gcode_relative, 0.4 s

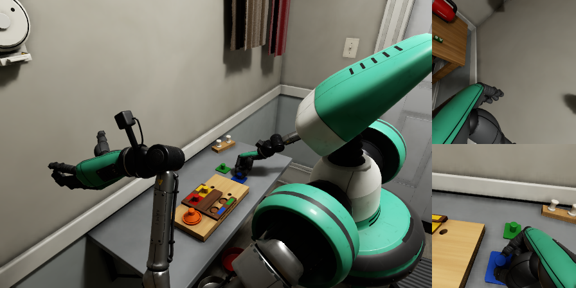R 517 -244 22, 4 52 -85, 100 -8 0, 7, tips 15 30 125, 16 60 127, 6 44 74, -10 40 66, -21 39 59. L 493 396 456, 99 -14 -4, -12 -93 35, 96, tips 15 12 123, 21 -106 124, 4 -106 125, -13 -107 122, -28 -104 102. Base. Camera -78 595 771, 57 -65 -50, -76 -65 -1

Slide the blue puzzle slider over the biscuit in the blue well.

T1 G91 G1 X0.3 Y0.2 Z3.5 A0.0 B0.0 C0.0 S0.0
T1 M100 (thumb) 0.9 9.8 -3.6
T1 M100 (index) 1.2 -8.0 -3.7
T1 M100 (middle) 0.1 0.2 -2.3
T1 M100 (ring) 0.0 0.0 -2.7
T1 M100 (little) 0.4 0.3 -3.0
